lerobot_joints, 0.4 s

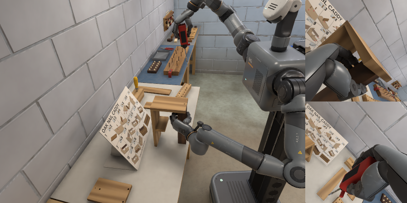R joints 102 101 -60 108 -78 95 -144, 437 -255 546, -9 -1 -100, 99 -6 -9, 35, tips 17 22 123, 26 74 124, 6 74 125, -15 70 121. L joints 3 44 -22 118 117 -32 18, 475 30 226, -23 -97 -1, -97 23 0, 41, tips 17 -19 123, 26 -76 125, 6 -77 124, -15 -77 121. Torso joints 758. Base. Camera 560 871 892, 6 -82 -57, -100 -2 -8
{"right_j1.pos": 102.2, "right_j2.pos": 101.4, "right_j3.pos": -59.5, "right_j4.pos": 107.7, "right_j5.pos": -77.7, "right_j6.pos": 95.4, "right_j7.pos": -144.2, "right_grip.pos": 37, "right_thumb_x.pos": 16.9, "right_thumb_y.pos": 22.3, "right_thumb_z.pos": 123.3, "right_index_x.pos": 26.0, "right_index_y.pos": 74.1, "right_index_z.pos": 124.3, "right_middle_x.pos": 5.6, "right_middle_y.pos": 73.6, "right_middle_z.pos": 124.5, "right_ring_x.pos": -14.7, "right_ring_y.pos": 70.2, "right_ring_z.pos": 120.8, "left_j1.pos": 3.2, "left_j2.pos": 44.5, "left_j3.pos": -21.8, "left_j4.pos": 118.4, "left_j5.pos": 117.2, "left_j6.pos": -31.8, "left_j7.pos": 17.6, "left_grip.pos": 43, "left_thumb_x.pos": 16.9, "left_thumb_y.pos": -18.8, "left_thumb_z.pos": 123.4, "left_index_x.pos": 26.2, "left_index_y.pos": -76.0, "left_index_z.pos": 124.8, "left_middle_x.pos": 5.6, "left_middle_y.pos": -76.8, "left_middle_z.pos": 124.3, "left_ring_x.pos": -15.3, "left_ring_y.pos": -77.0, "left_ring_z.pos": 120.9, "t1.pos": 758.4, "forward.pos": 0.0, "left.pos": 0.0, "turn_left.pos": 0.0}

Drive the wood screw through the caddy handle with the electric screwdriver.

{"right_j1.pos": 102.4, "right_j2.pos": 84.5, "right_j3.pos": -63.1, "right_j4.pos": 98.9, "right_j5.pos": -76.1, "right_j6.pos": 91.9, "right_j7.pos": -151.9, "right_grip.pos": 21, "right_thumb_x.pos": 23.6, "right_thumb_y.pos": 72.3, "right_thumb_z.pos": 98.3, "right_index_x.pos": 26.0, "right_index_y.pos": 54.2, "right_index_z.pos": 119.3, "right_middle_x.pos": 5.6, "right_middle_y.pos": 48.5, "right_middle_z.pos": 113.6, "right_ring_x.pos": -16.7, "right_ring_y.pos": 65.1, "right_ring_z.pos": 119.6, "left_j1.pos": 3.2, "left_j2.pos": 44.5, "left_j3.pos": -21.8, "left_j4.pos": 118.4, "left_j5.pos": 117.2, "left_j6.pos": -31.9, "left_j7.pos": 17.8, "left_grip.pos": 27, "left_thumb_x.pos": 23.7, "left_thumb_y.pos": -69.8, "left_thumb_z.pos": 99.1, "left_index_x.pos": 23.2, "left_index_y.pos": -43.5, "left_index_z.pos": 113.9, "left_middle_x.pos": 5.6, "left_middle_y.pos": -61.0, "left_middle_z.pos": 120.1, "left_ring_x.pos": -15.3, "left_ring_y.pos": -68.3, "left_ring_z.pos": 119.2, "t1.pos": 758.7, "forward.pos": 0.0, "left.pos": 0.0, "turn_left.pos": 0.0}
